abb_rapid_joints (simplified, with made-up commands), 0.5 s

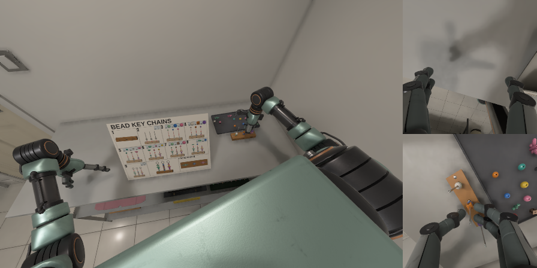R joints 2 52 99 52 -97 50, 425 -474 874, 0 0 -100, 73 -68 0, 14, tips 0 -16 146, 12 15 147, -12 14 147. L joints 23 17 90 17 -113 90, 522 340 876, 0 0 -100, 0 -100 0, 126, tips 0 75 145, 12 -74 147, -12 -74 147. Torso joints 734. Base. Camera 119 -33 1486, 52 -26 -81, -44 -90 0
T_ROB_R: MoveAbsJ [1.9,51.7,99.1,52.2,-97.3,50.1], v10, fine, tool0;
T_ROB_R: g_MoveTo 13.6;
T_ROB_R: Set_thumb [0.0,-16.1,145.8];
T_ROB_R: Set_index [11.5,15.2,147.0];
T_ROB_R: Set_middle [-11.5,13.9,146.7];
T_ROB_L: MoveAbsJ [23.3,16.9,89.9,16.9,-113.2,89.9], v10, fine, tool0;
T_ROB_L: g_MoveTo 126.1;
T_ROB_L: Set_thumb [0.0,75.1,145.4];
T_ROB_L: Set_index [11.5,-74.1,146.5];
T_ROB_L: Set_middle [-11.5,-74.1,146.5];
Set_torso [734.2];
Set_base [0.0,0.0,0.0];

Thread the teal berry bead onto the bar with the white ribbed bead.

T_ROB_R: MoveAbsJ [13.8,49.2,95.9,50.2,-107.4,57.3], v150, fine, tool0;
T_ROB_R: g_MoveTo 13.8;
T_ROB_R: Set_thumb [0.0,-16.7,145.8];
T_ROB_R: Set_index [11.5,15.0,147.0];
T_ROB_R: Set_middle [-11.5,14.3,146.8];
T_ROB_L: MoveAbsJ [23.4,16.9,89.6,16.8,-113.1,89.9], v10, fine, tool0;
Set_base [0.0,0.1,0.0];
